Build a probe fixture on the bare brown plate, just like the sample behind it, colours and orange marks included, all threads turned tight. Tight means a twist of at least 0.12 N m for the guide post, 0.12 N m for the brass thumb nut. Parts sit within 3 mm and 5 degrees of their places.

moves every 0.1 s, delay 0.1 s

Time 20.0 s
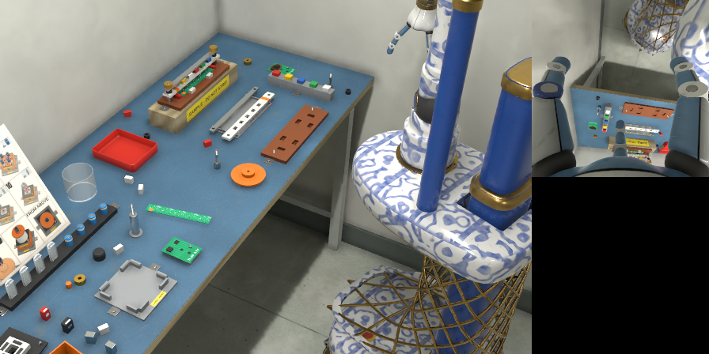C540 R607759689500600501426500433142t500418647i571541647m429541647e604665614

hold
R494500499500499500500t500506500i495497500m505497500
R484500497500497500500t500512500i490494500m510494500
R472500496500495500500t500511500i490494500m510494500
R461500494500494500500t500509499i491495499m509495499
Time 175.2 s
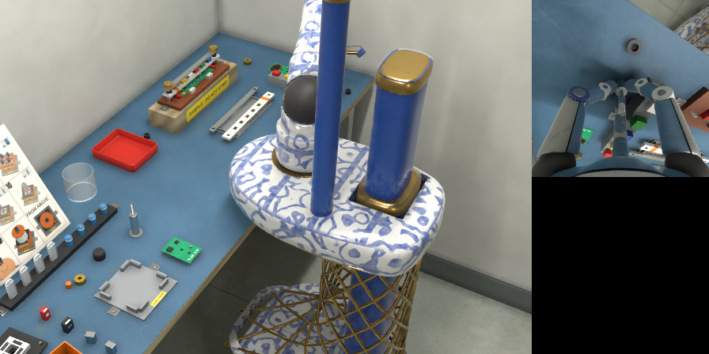C540 R551814738500600500445500416015t500486647i515508647m487508648e535704674

Rt500506496i490495495m510494494
Rt500510494i485492492m515491491
hold
hold
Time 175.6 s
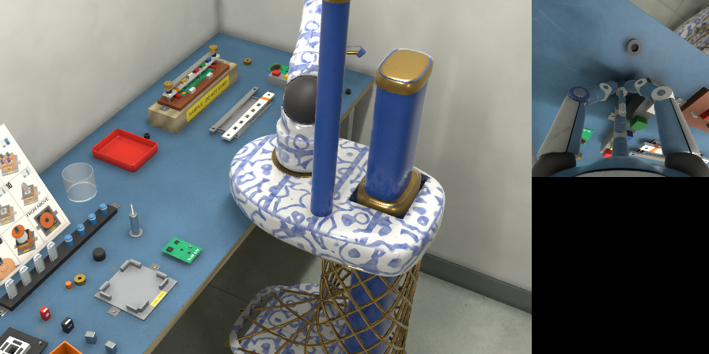C540 R551814738500600500445500416012t500487646i514508646m488507646e535704674

R499493500m514493492
R499485500
R497473500500499500500
R494464499
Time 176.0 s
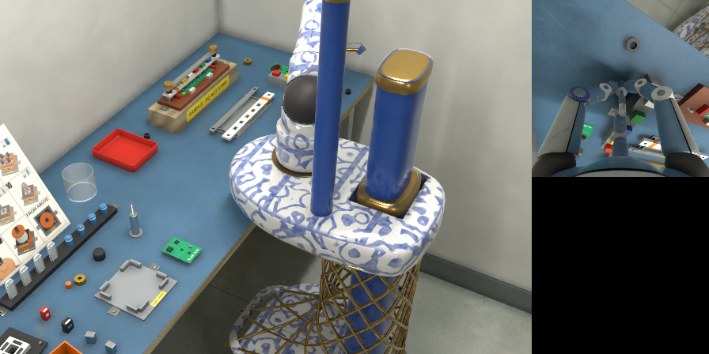C540 R551808738500600500445500416012t500487646i514508646m488507646e534700672

R488465493499498499500
R483472484498497499500
R481484472498497500500
R480495461499498500500
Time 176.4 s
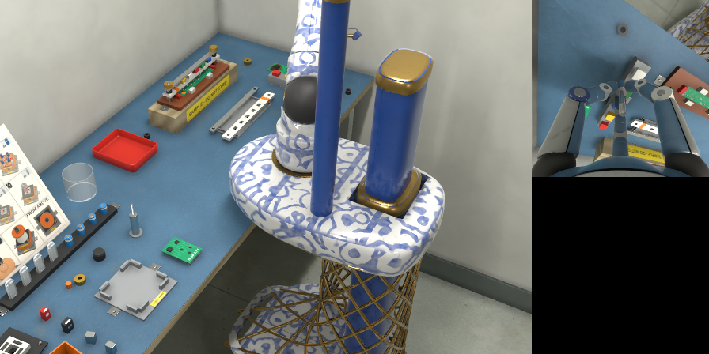C540 R544796731501600499448500414012t500487646i514508646m488507646e530688666

R482502457499498500500e495473480
R484506458499498499500e498478482
R486513461e502485487
R488517465499499500500e502492492
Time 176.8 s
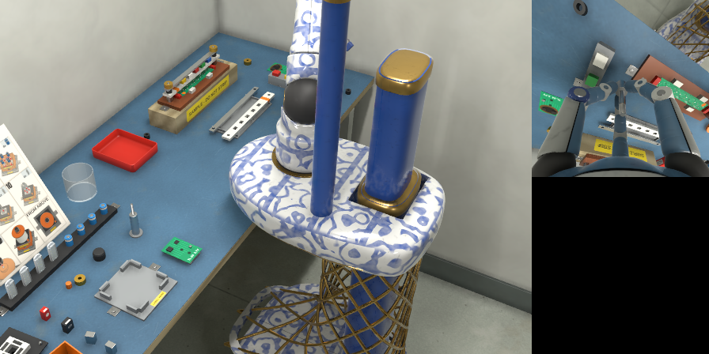C540 R538799714502600499450500413012t500487646i514508646m488507646e529678658

R492516473
R494512481499499500500
R497507490
hold
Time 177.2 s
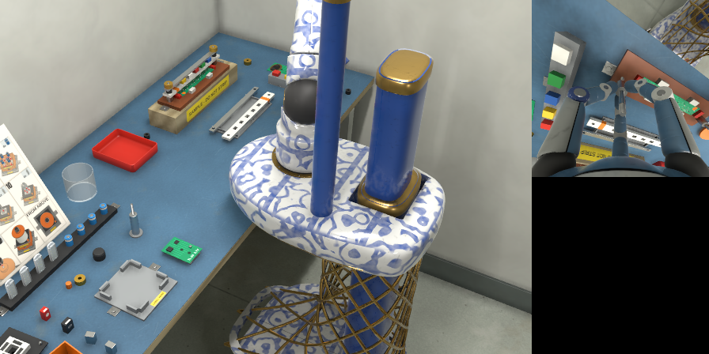C540 R535805705502600498451500413012t500487646i514508646m488507646e529677657

R500500500
hold
Ri486492492m514494493
R500502500
R500504501
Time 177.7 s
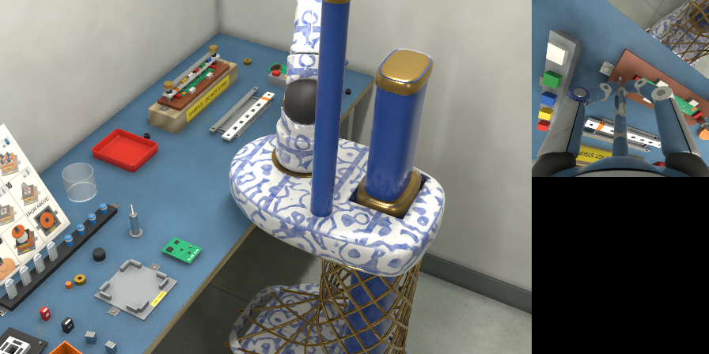C540 R535805705502600498451499413012t500487646i514508646m488507646e529677658

R500505501
R500506501
R500506500
R500506500
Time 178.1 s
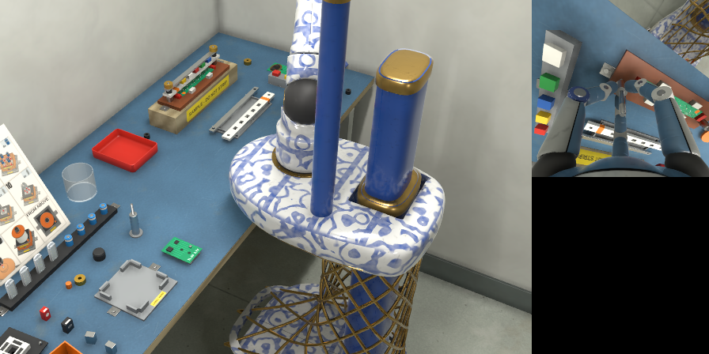C540 R535808706502600498451499413012t500487646i514508646m488507646e529679659

R500505500
R500503500
hold
Rt500506497i490494495m510496496
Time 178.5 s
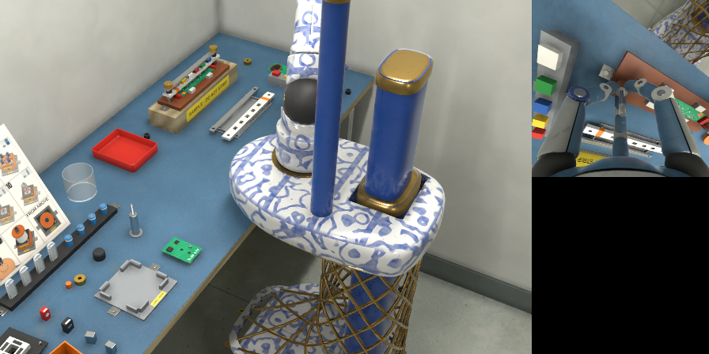C540 R535809706502600498451499413012t500487646i514508646m488507646e529680660

R500500500
Rm510496495
hold
R500500500
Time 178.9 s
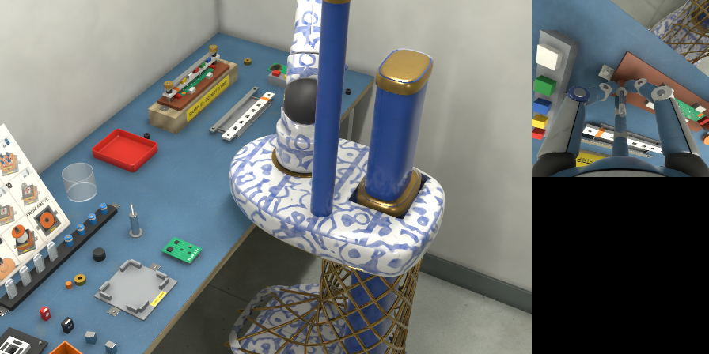C540 R535810705502600498451499413013t500487646i514508647m488507647e529680660

R500501500
R500502500
hold
R500501500500503500500
